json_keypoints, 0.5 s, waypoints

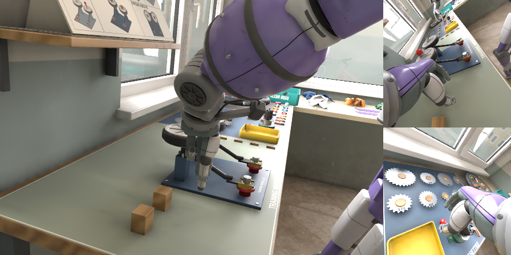R 388 -525 119, 1 1 -100, 67 -75 0, 47, tips 15 16 124, 23 78 125, 6 78 125, -10 40 66. L 365 230 103, 0 0 -100, -26 97 0, 45, tips 15 -17 125, 24 -77 125, 7 -77 125, -10 -40 66. Base. Camera 231 756 349, 29 -92 -27, -94 -33 10
{"right": {"points": [387.0, -526.2, 238.9, 366.1, -500.3, 118.9, 410.6, -550.2, 119.0], "thumb": [14.9, 15.9, 124.1], "index": [23.4, 77.9, 125.5], "middle": [6.4, 77.6, 125.3], "ring": [-10.0, 40.3, 65.6]}, "left": {"points": [365.2, 229.4, 222.5, 356.7, 260.9, 102.6, 373.7, 198.4, 102.5], "thumb": [14.9, -17.0, 124.6], "index": [24.0, -76.9, 125.4], "middle": [6.6, -76.6, 125.0], "ring": [-9.9, -40.0, 65.7]}, "base": [0.0, 0.0, 0.000]}

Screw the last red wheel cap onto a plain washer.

{"right": {"points": [382.2, -574.9, 164.9, 366.5, -545.3, 44.9, 400.0, -603.5, 44.9], "thumb": [15.0, 15.7, 124.1], "index": [23.4, 78.0, 125.5], "middle": [6.3, 77.7, 125.3], "ring": [-10.1, 40.8, 64.8]}, "left": {"points": [365.6, 229.4, 222.7, 357.1, 261.0, 102.8, 374.1, 198.4, 102.7], "thumb": [14.9, -16.8, 124.6], "index": [24.0, -76.7, 125.3], "middle": [6.6, -77.2, 125.0], "ring": [-9.9, -40.2, 65.3]}}
